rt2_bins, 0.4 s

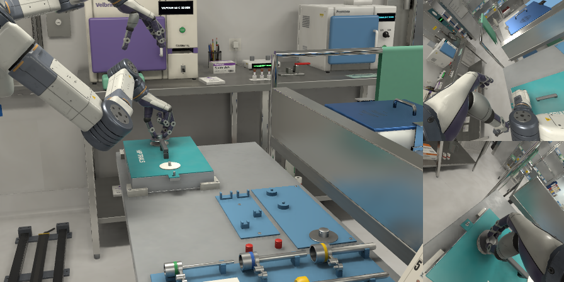R 552 13 83, -1 -6 -100, 100 -8 0, 14, tips 15 32 124, 24 59 125, 6 61 125, -10 42 56, -22 42 51. L 520 32 358, 0 0 -100, -100 0 0, 96, tips 15 12 123, 21 -106 124, 4 -106 125, -13 -107 122, -28 -104 102. Base. Camera -30 -1433 526, 45 85 -29, 88 -47 -1

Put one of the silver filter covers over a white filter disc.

0 128 128 113 128 128 128 254 127 128 128 128 128 128 128 128 128 128 128 128 128 128 128 128 128 128 128 128 128 0 128 128 128 128 128 128 128 128 128 128 128 128 128 128 128 128 128 128
